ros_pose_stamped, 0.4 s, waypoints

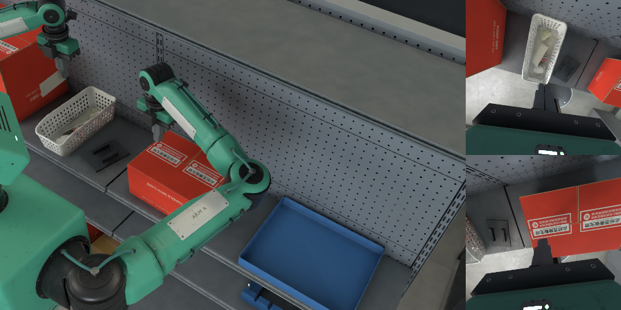R 578 9 192, 0 1 -100, -2 -100 -1, 0. L 561 344 273, 0 0 -100, 11 -99 0, 0. Base. Camera -235 -654 1182, 63 32 -71, 53 -84 9
right_pose: {position: {x: 0.5785, y: 0.0090, z: 0.1919}, orientation: {x: -1.000, y: 0.008, z: 0.001, w: 0.006}}
right_gripper: {position: 0.0000}
left_pose: {position: {x: 0.5615, y: 0.3441, z: 0.2726}, orientation: {x: -0.999, y: -0.054, z: 0.001, w: 0.001}}
left_gripper: {position: 0.0000}
base: {forward: 0.0000, left: 0.0000, turn_left: 0.000}

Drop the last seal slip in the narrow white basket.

right_pose: {position: {x: 0.5379, y: -0.0109, z: 0.2089}, orientation: {x: -1.000, y: 0.007, z: 0.001, w: 0.006}}
right_gripper: {position: 0.0400}
left_pose: {position: {x: 0.6255, y: 0.3637, z: 0.2404}, orientation: {x: -1.000, y: -0.022, z: 0.001, w: 0.004}}
base: {forward: 0.0000, left: 0.0001, turn_left: 0.000}
